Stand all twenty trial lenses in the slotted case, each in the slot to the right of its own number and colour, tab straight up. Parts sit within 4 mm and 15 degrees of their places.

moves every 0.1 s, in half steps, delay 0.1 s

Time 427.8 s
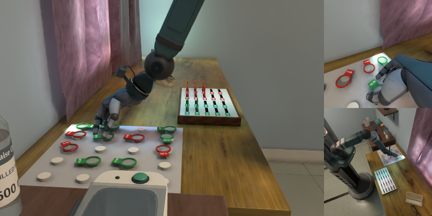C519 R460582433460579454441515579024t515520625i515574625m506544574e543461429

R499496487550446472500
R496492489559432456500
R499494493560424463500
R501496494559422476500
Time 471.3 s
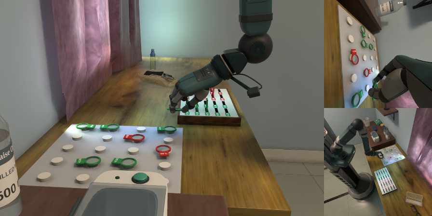C519 R512563434468584543409484462009t515530624i516563625m507544566e554433425

R533490559451558507500t500504499i500495499
R536496558451558507500i500496499m500500501
R536498558452558509500
R536498558453558512500
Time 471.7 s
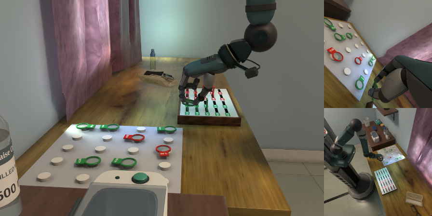C519 R520561444477596519404475512009t515529624i515563625m507544565e559429435

R536500556455558513500t501505499i501495499
R538502557457558514500
R540502557456560515500
R539502555457560518500i501494498
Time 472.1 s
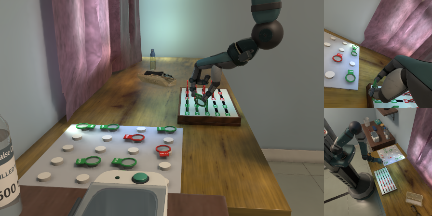C519 R528561455471596496423479560009t515529624i515563626m507544566e563429445

R539502555459560519500t500505499i500495498
R542502554461560520500t500506498i500494498
R542504554460560521500t500505499i500496499
R543506552462560522500t501506499i501494499m500500499
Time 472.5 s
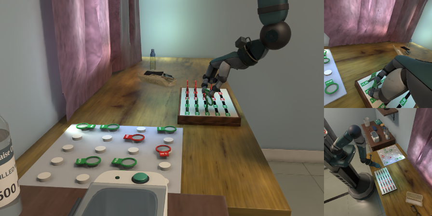C519 R535561466452586483461496592009t515529624i515562625m507544566e567431455

R543508552461560524500t501507498i501493498
R540512548465556524500t501508498i502492498m500500498
R528524535477540516500t501509498i502491498
R516532518488520508500t501506499i501495499
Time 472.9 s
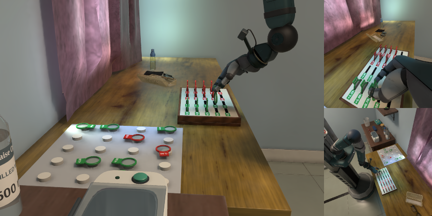C519 R543562476431571487503521598009t515530624i516562625m507545565e571434464

R508522508495508502500t500504499i500496499
Rm499500501
Rm499500502
hold
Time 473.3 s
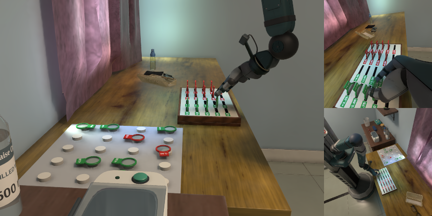C519 R545567479427567490511527596009t515529624i516563626m507544564e571439467

hold
R500506500
R499514502497502501500
R499520502
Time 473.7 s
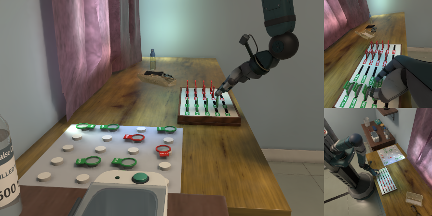C519 R545567479427568490511527596009t515529624i516563625m506544566e571439467

R502524501
R502520501
R500514500t500504499i500497499m500500501
R500508500t500501500i500499500
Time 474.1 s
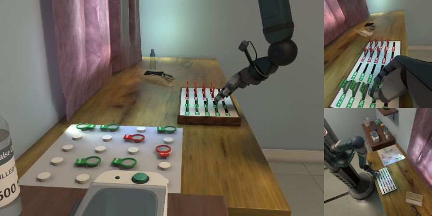C519 R545572479427567490512528595009t515529624i516563625m506544566e569444469

Rt500499500i500501500m500500499
Rt500496500i500503500m500500499
Rt500495500i500505500
Ri500504500
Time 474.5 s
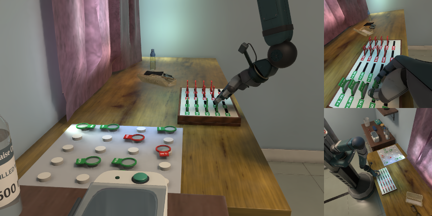C519 R545573479427567490512528595012t515528624i516564626m506544565e568446469

Rt500498500i500504500m500500502
Rm500501504
Rm500499507
Rm500499506
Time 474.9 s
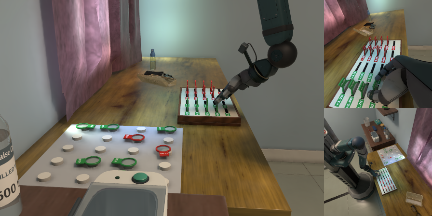C519 R545573479427567490512528595018t515525624i516569626m506544567e568445469

hold
Rm500500502
Rm500500502
hold
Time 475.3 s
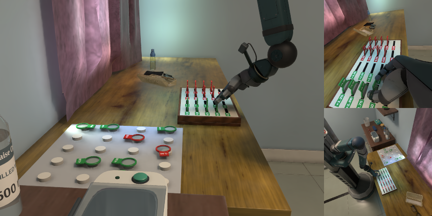C519 R545573479427567490512528595018t515524624i516570626m506543573e568445469

R500498496
R499492487500496500500
R499490482
R499492487
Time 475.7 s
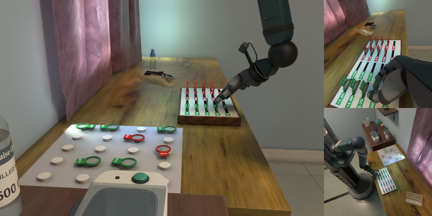C519 R545572478427567489511528595017t515524624i516570626m506543574e568445469

R498492495500498500500
R499488502
R500476504500500500500
R501464503
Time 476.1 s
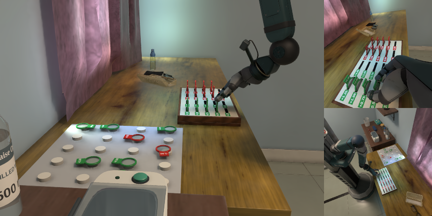C519 R545570476427567488510527596017t515524624i516570626m506543574e568443467

R486462492502494501500t500494500i499505500
R461470474508484501500
R436482456512472503500
R419492442514466504500
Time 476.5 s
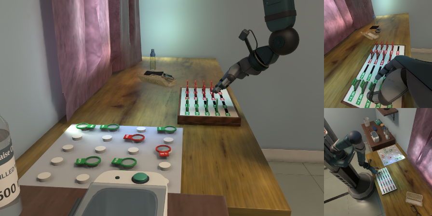C519 R541562474427567486504525597023t515521624i515573626m506543574e569435462

R409498435515462505500
R406500432515462505500
R406500432517464506500
R406500430516466507500
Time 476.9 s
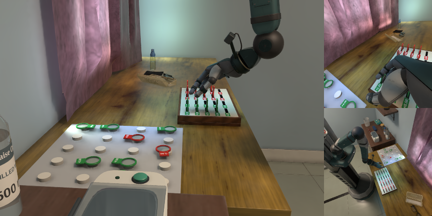C519 R522561461431568474477514596026t515519624i515575626m506543574e560436451

R417518437515470507500
R435550449511478505500
R457566468506486505500
R482558486
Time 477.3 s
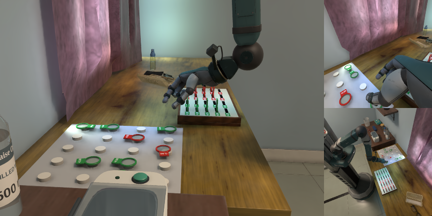C519 R505566448435568467456502590026t515519624i515575626m506543574e552444441

R497538497
R502516501
hold
hold
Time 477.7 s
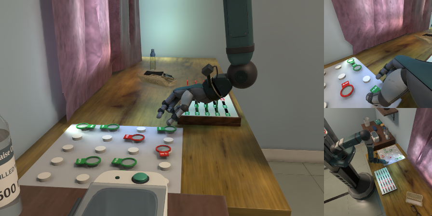C519 R503575446435568466454500589026t515519624i515575626m506543574e548454441

R502520501
R502538501
R499536502
R500526500501498498500
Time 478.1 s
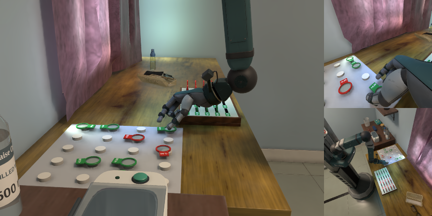C519 R503579446435568466454500589026t515519624i515575626m506543574e547458441

R499510493507490485500
R495498487515480472500
R493492486531460455500
R495490491547440444500
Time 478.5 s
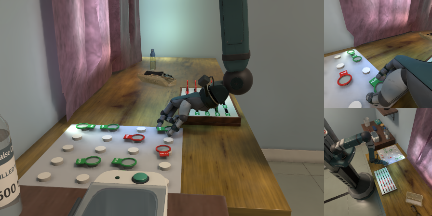C519 R502583445445576466448501585026t515519624i515575626m506543574e547456440

R495492496551430450500
R498496495552426462500
R499498493552424473500
R501500492552424482500
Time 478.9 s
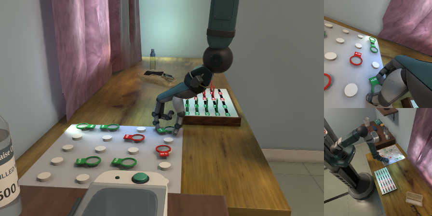C519 R503582444491598484413500549026t515519624i515575626m506543574e550445437

R503500493552424491500
R506500492556424497500
R510502491560426507500
R512504492563430515500
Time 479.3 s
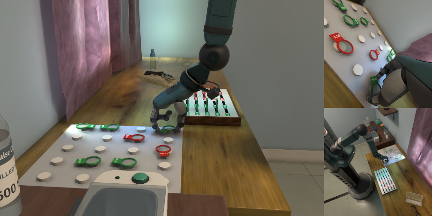C519 R504582444498597524400500493026t515519624i515575626m506543574e550444433

R513506495560442522500
R516508494552458525500
R521506492529476518500
R527504493510492507500
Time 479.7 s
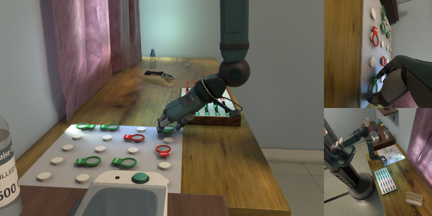C519 R506583444467576557413499451026t515519624i515575626m506543574e546452431

R529502498
R527500499t500504500i500496500
R510500498t501504500i501495499m500500499
R494500495498500499500i500496500m500501500
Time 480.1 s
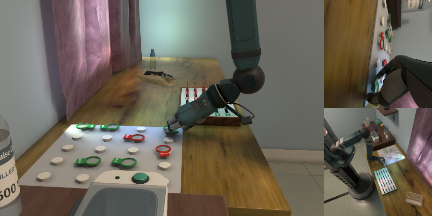C519 R512583442463572559415499448025t515519624i515575626m506543574e545455431

R492500494t500503500i500496500
Rt500499500i500501500m500500501
Rt500504499i500496499m500500499
Rt500500501i500501500m500500501
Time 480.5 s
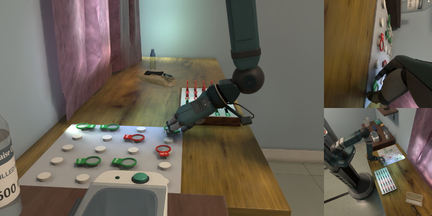C519 R511583442463573558415499448020t515523624i515570625m506544574e545454430

Rt500500501m500500501
R495500502499502502500t500499500m500500501
R492502503498502504500t500506500i500495500
hold
hold
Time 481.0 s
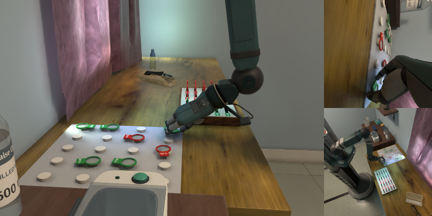C519 R510583442463573558414498448018t515524624i515570626m506543575e545455430

Rt500505500i500495500
Rt500505500i500495500
Rt500505500i500495500
Rt501503499i500497499m500500499
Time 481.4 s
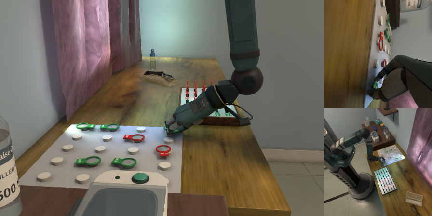C519 R510583442463572558414497448010t515530625i515564626m506544575e545455430

Rt501507498i501494498m500500498
Rt501510497i501490497m500500497
Rt501511497m500500497
R500498500t501512497i501489497m500500497
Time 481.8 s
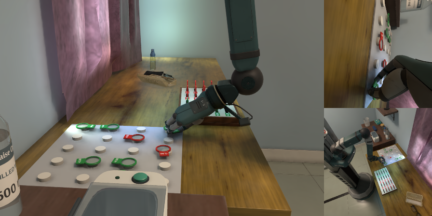C519 R510583442463572558414497448008t515531625i515563625m506544573e545455430

R500488500i502489497m500500497
R499468502t501510497i502491497m500500497
R501426507496504500500t501506498i501494498m500500497
R502392514488512501500t500505499i500495499m500500497
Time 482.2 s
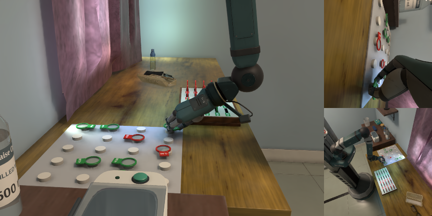C519 R510580442463572558414497448008t515531625i516563625m506544570e546452430

R507400534472530505500m500500497
R509426552456548506500t501507498i501493498
R507454562448554508500t501506498i501494498
R509472563449556510500
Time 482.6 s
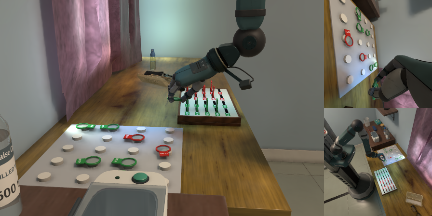C519 R511560448472583549406486470008t515530625i515563626m507544566e557430433

R513484565450556513500i501495499
R514492563452556514500m500500501
R514496563452556514500t500506499
R515498564453558516500
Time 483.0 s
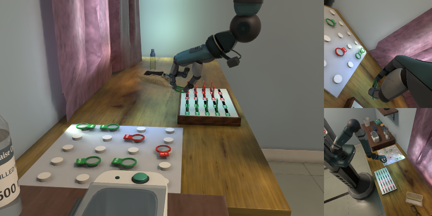C519 R514556460480595524405475520008t515531624i516564626m507544566e564426441

R515498564454558519500
R517500565454558519500
R517502565456558520500
R518502563457558522500t501506499
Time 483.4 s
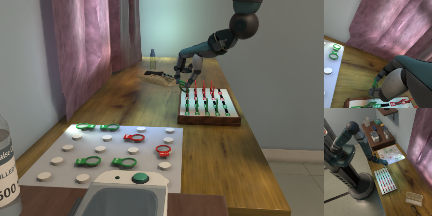C519 R517556473471596499428479566008t515531624i516564626m507544567e568426449

R520502564457558522500t501505499
R521502562458558525500i501493498
R521506562460558526500t501507498i501492498m500500499
R521510562460558526500t501508498i501491498
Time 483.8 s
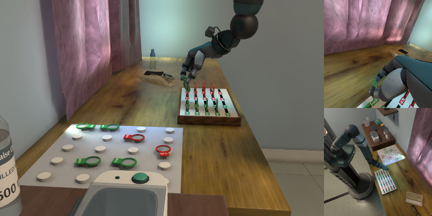C519 R520556485451586486467497594008t515531625i516564626m507544567e571427457

R520522559460558526500t501509498m500501498
R519536555464554526500t501510497i501490497m500501498
R512544536479534517500t501511497i501489497m500501498
R507546514493512506500t501510497i501490497m500500498
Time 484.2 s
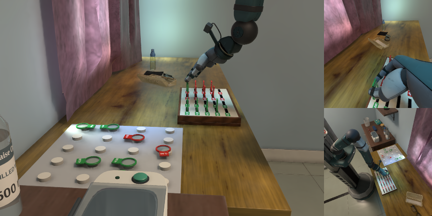C519 R523561498429570488506523597008t515531625i516563626m507545565e572433464

R505530504t501509498i501491498
Rt501506499i501494499
Rt501505499i501495499m500500502
hold
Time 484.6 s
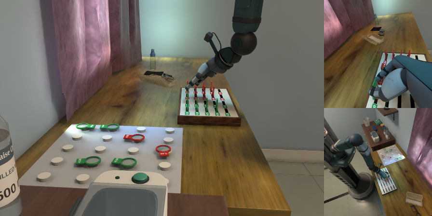C519 R523567500427567490511527596008t515531625i515563626m507545563e571439467

R500500500m500500503
R500506500499500497500
R500512500497500497500
R500518500
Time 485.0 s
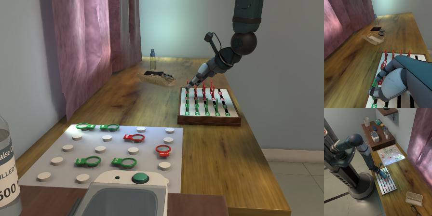C519 R523568500427568489511527596009t515531625i515564626m507545566e571439467

R501522498
R500522500
R499514502t500504499i501496499
R502508501t500501500i500498500
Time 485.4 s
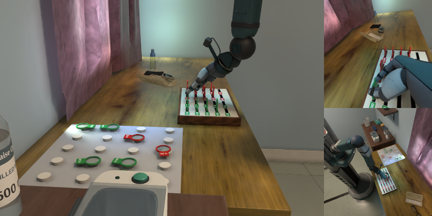C519 R523572500428568489511528595009t515531625i515564626m507545566e569443469

Rt500499500i500501500
Rt500497500i499503500
R500500500t500495500i500505500
Rt500494499i500506499m500500502
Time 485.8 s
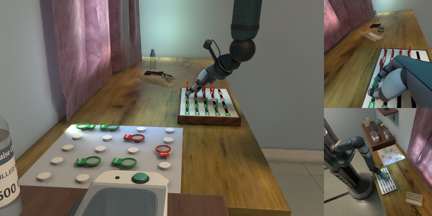C519 R524573500428568489511528595011t515529625i515565626m507545566e569444469

Ri500504499m500501503
Rt500498500i500501500m500499506
hold
Ri500499500
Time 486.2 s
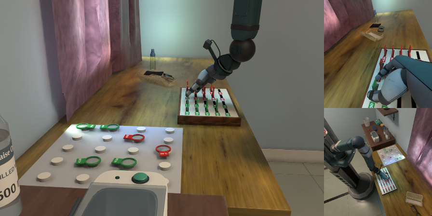C519 R524573500428568489511528595019t515524624i515570625m507545569e569444469

Rm499500502
Rm499500502
hold
R501498498
R500494491m500500501
R499490487500498500500
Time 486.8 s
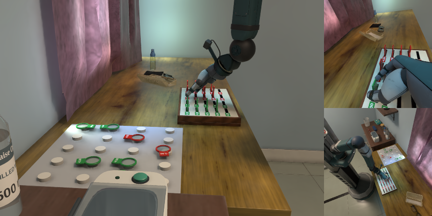C519 R524573500428568489511528595018t515524625i515569625m506543574e569444469

R499490487
R498492490500498500500
R499490497
R500482504
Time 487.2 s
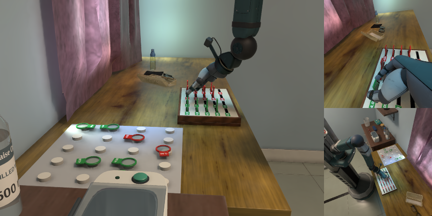C519 R523571497428568488510528596018t515524625i515570625m506543574e569442467

R500470504
R495462498t500496500i500504500
R470464480499490497500
R441474456502480495500
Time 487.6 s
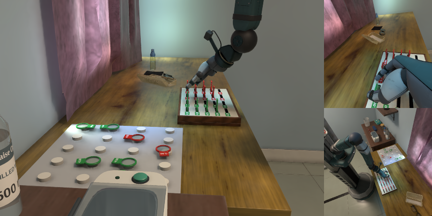C519 R523565497428568488510528596019t515523625i515570625m506543574e571436465

R416486438503472493500
R401494427503468493500
R395498422505466494500
R392500419506466492500
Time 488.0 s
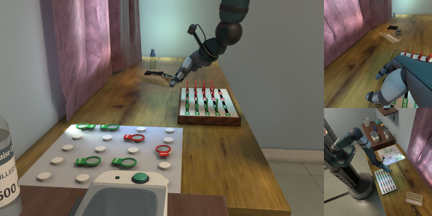C519 R507561485435572476492526596024t515520625i516573625m506543574e566434456

R392500419506466492500
R394498418505468494500
R394498418505470494500
R395502420505470494500
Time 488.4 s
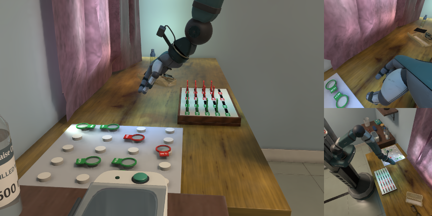C519 R483562468447577464469523592024t515520625i516573625m506543574e557437445

R405524427506474496500
R422546439503480497500
R455556464503488499500
R485550489
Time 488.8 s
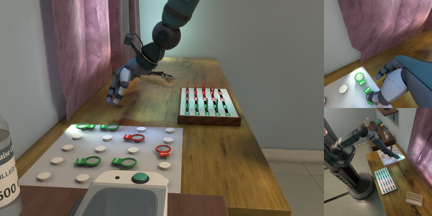C519 R463567452459581457453521586024t515520625i516573625m506543574e549447437

R500530500
hold
hold
hold
